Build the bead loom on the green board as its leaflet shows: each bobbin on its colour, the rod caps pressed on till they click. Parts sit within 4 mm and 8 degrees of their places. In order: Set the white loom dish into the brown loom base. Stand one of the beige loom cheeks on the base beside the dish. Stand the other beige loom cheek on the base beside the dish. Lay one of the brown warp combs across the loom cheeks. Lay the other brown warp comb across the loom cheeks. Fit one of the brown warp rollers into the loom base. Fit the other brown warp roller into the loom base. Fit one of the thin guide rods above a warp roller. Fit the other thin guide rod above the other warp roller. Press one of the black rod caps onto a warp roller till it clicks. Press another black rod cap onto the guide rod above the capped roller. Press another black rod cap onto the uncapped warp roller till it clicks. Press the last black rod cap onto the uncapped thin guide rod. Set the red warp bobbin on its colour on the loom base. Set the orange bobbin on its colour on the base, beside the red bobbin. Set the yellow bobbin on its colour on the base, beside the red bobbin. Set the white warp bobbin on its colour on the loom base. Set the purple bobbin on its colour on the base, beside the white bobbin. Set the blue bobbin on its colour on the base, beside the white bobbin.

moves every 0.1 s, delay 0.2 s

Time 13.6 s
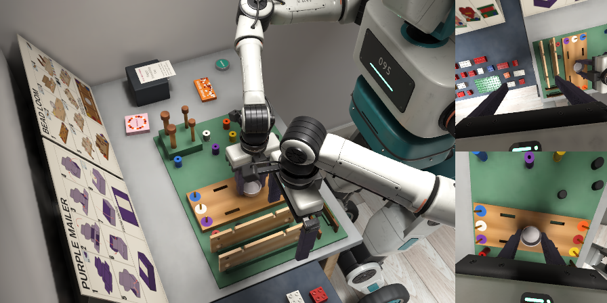C550 R514766440500600500592500539052e516679512 L529711377500600500468500595128e598655350

R500505500
R501505500
R500505500
R500503500
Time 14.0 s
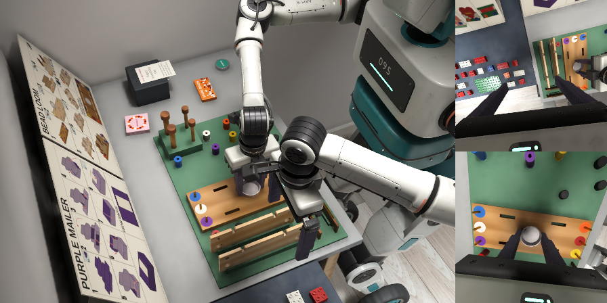C550 R514768440500600500592500539052e516680512 L529711377500600500468500595128e598655350

hold
hold
R500502500500501500518 L500500500500500500460
L500500500500500500460
L500500500500500500460
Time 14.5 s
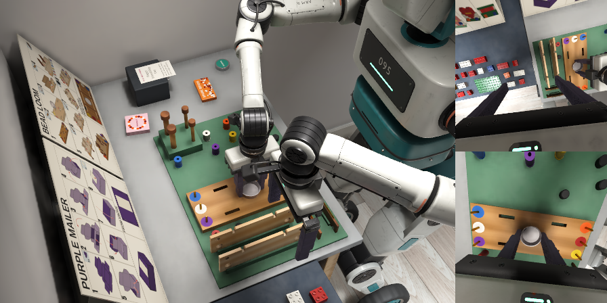C550 R514769440500600500592500539052e516681512 L529711377500600500468500595128e598655350

L500500500500500500460
L500500500500500500460
L499500500500500500460
R500499500 L500500500500500500460
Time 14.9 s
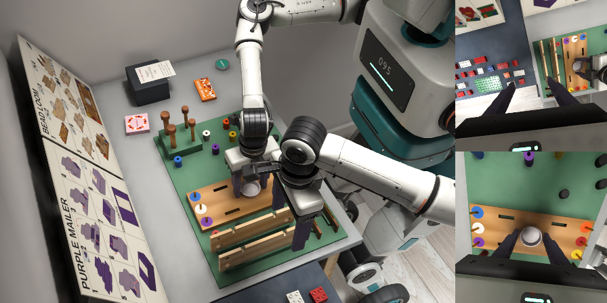C550 R514769440500600500592500539071e516681512 L529711377500600500468500595085e598655350

L500500500500500500470
hold
hold
R500495500
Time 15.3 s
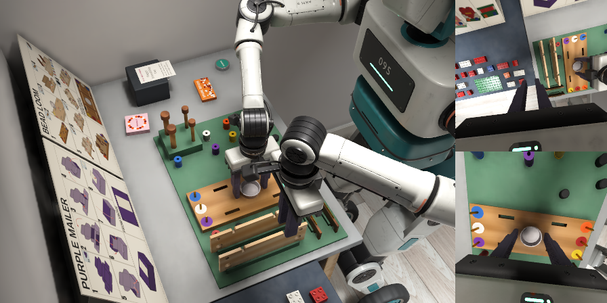C550 R514769440500600500592500539070e516681512 L529711377500600500467500595022e598655350

R500487500
R500481504 L498504503
R500479513 L496512510500499500500
R499480527499500501500 L491523519
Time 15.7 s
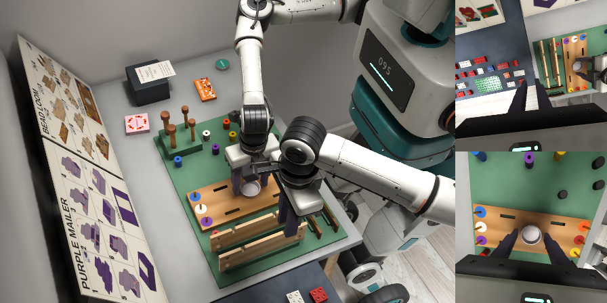C550 R514765440500600500592500539070e516680513 L528711377500600500467500595022e598655350

R498484542499500502500 L486533528500498500500
R498486552499500502500 L484540534500497500500
R499486555499500502500 L483544536500497500500
R499486555499500502500 L483544536e472512517
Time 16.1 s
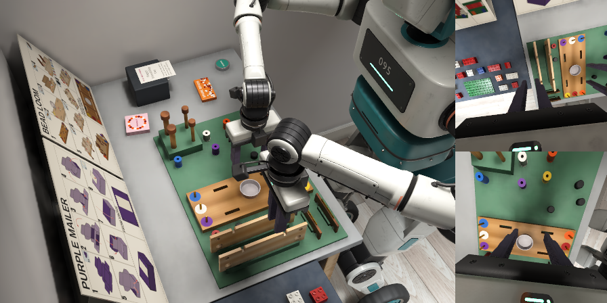C550 R513757454497600498592503539070e514674526 L524723387500600500465500594022e592658352

R499486555500500502500 L483543535500498501500e472513519
R499485556500500502500 L486538529500497501500e477514516
R499486556500500503500 L491530518e485511511
R499486556500500503500 L496518508e494508504
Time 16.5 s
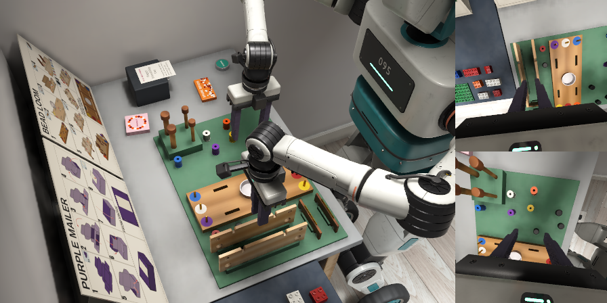C550 R513751478493600496592508539070e518670552 L517742403501600499462501592022e579664360

R499486556500500502500 L499507503e499504500
R499486554500500502500
R499488549
R499490539501500501500
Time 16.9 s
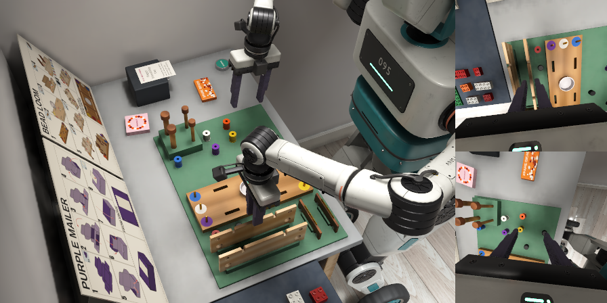C550 R512744502489599494591513538070e532671577 L515749406500600500461500592022e575667363

R499494526
R499497514501501500500
R499499505
R500500502500500500500
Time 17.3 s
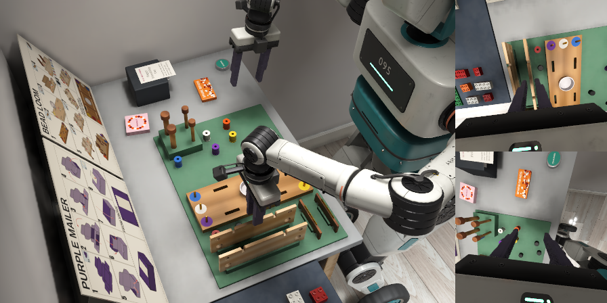C550 R512741517487599494591514538070e546676591 L515748406500600500461500592022e575667363

hold
R500500500
L499506500
L499515500
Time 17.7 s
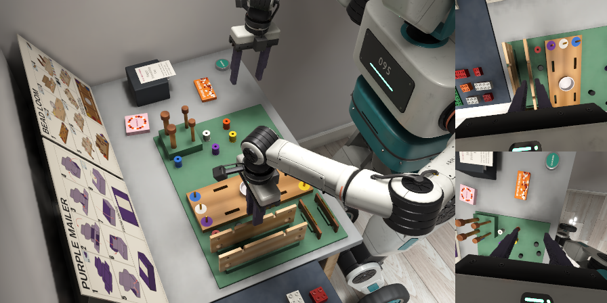C550 R512740518487599494591515538070e548677592 L515748406500600500461500592022e575667363

L500521500501500500500
L500520500
L500514499
L500506500
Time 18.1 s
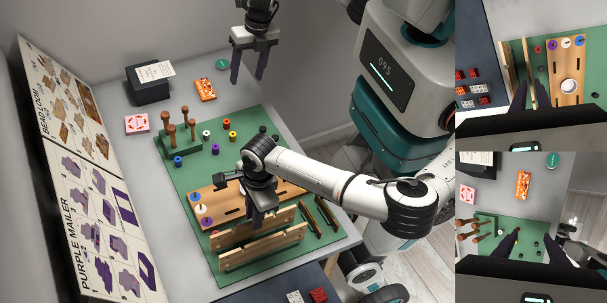C550 R512740518487599494591515538070e547676592 L515755406500600500461500592022e574670363

hold
hold
hold
L500500500500500500478
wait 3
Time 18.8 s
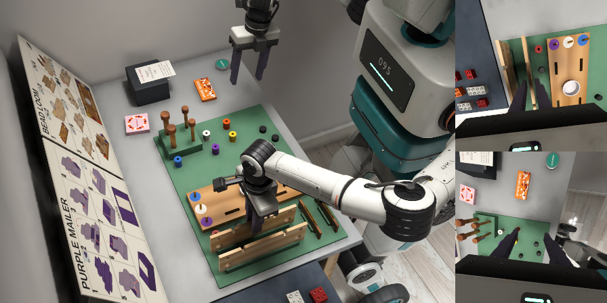C550 R512740518487599494591515538070e547676592 L515758406500600500461500592022e574672363

hold
hold
L500495500
L500486500
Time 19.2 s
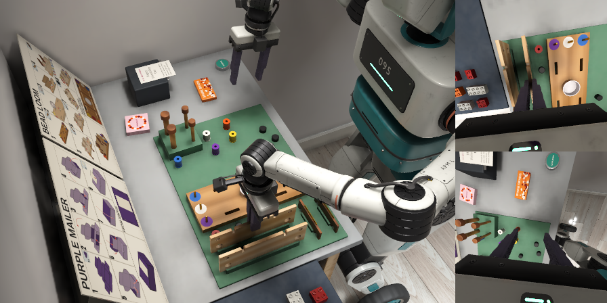C550 R512740518487599494591515538070e547676592 L515758406500600500461500592007e574672363

L499478503
L499474509
L497476524
L495485542e482489526
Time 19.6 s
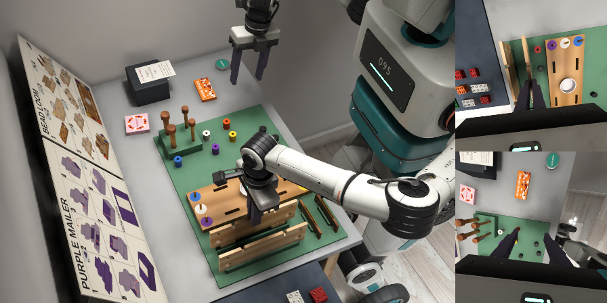C550 R512740518487599494591515538070e547676592 L514751407500600500461500592007e574670363

L494492554
L494497559
L493502558500500500500
L494507556
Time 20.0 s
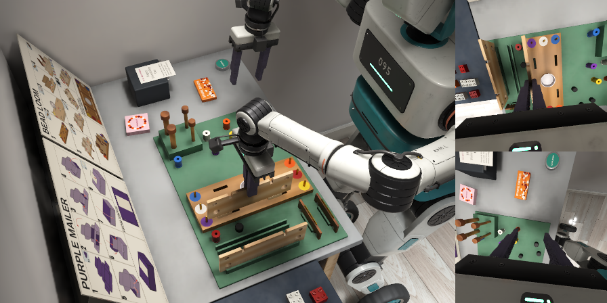C550 R512741518487599494591514538070e547677592 L512745426500600500461500592007e568665373

L495512545
L497516526
L499515510
L499507503
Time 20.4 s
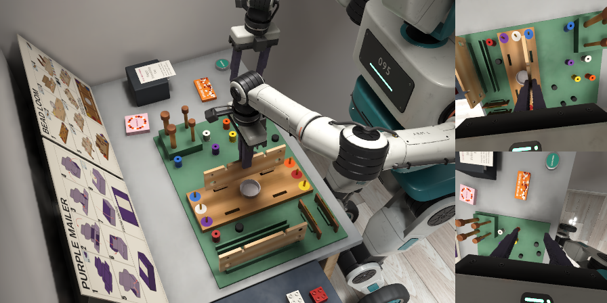C550 R512740518487599494591515538070e547677592 L510749447501600499461501592007e558668390

hold
hold
hold
L500501499
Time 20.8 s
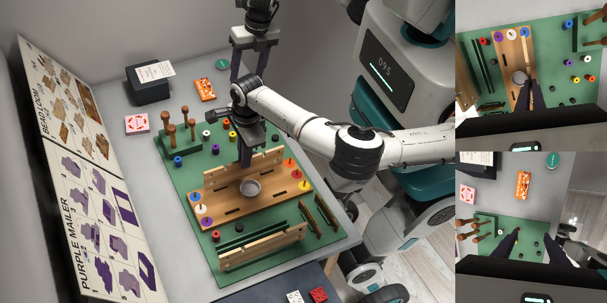C550 R512740518487599494591515538070e547677592 L510752449500600500461500592007e557670393

L500503499
L501505500
L501505500
L500505500
L500505500
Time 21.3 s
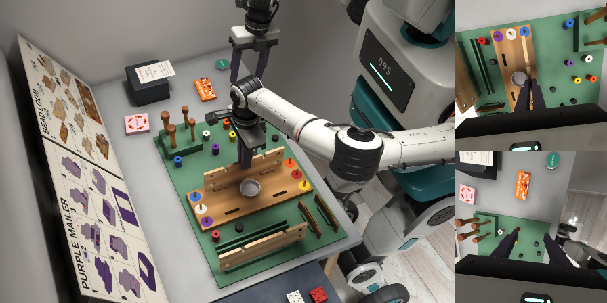C550 R512740518487599494591515538070e547677592 L510753449500600500461500592007e557671392

L500505500
L500505500
L500504500
hold
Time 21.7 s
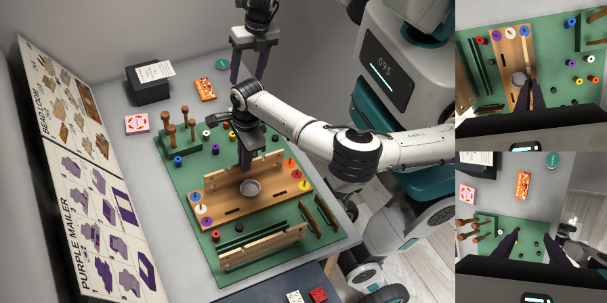C550 R512740518487599494591515538070e547677592 L510756449500600500461500592007e557672392

hold
L500501500500500500515
hold
hold
hold
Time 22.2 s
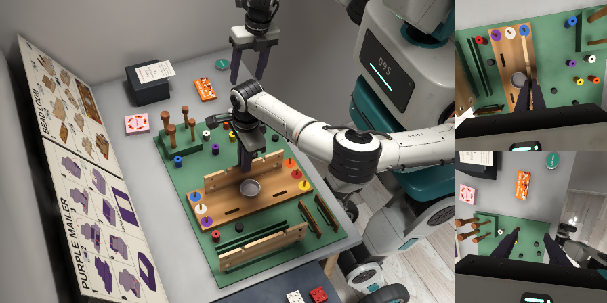C550 R512740518487599494591515538070e547677592 L510756449500600500461500592007e557672393

L500498500
L500491500e501491501
L500484498
L501480493
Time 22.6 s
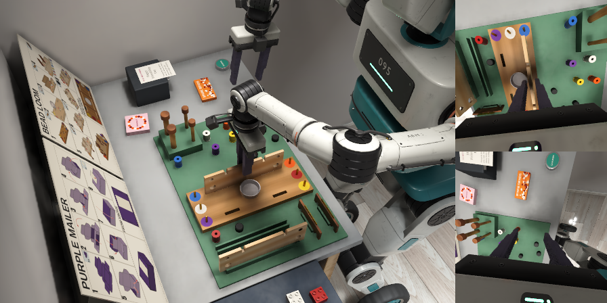C550 R512740518487599494591515538070e547677592 L510756449500600500461500592022e557673393

L503481484
L506487467
L509494452500500500500
L511497445
